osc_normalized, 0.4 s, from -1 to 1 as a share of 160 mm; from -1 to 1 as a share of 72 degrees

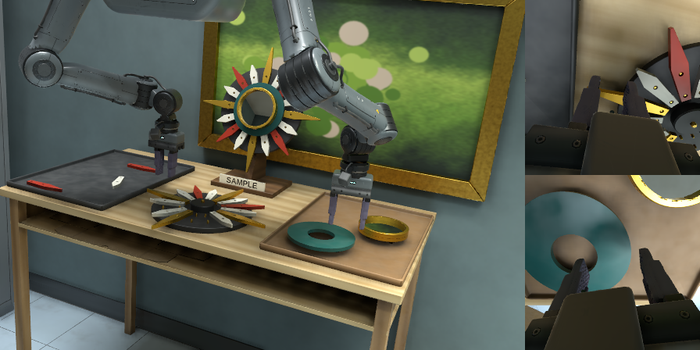R 136 -440 877, 0 0 -100, 21 -98 0, 65. L 195 136 877, 0 0 -100, 3 -100 0, 31. Base. Camera -1137 -743 1358, 88 38 -28, 41 -91 9

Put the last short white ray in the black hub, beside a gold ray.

[0.000, 0.000, 0.000, 0.000, 0.000, 0.000, -0.39, -0.113, 0.612, -0.015, 0.002, 0.004, 0.191, 0.33, 0.000, 0.000, 0.000]
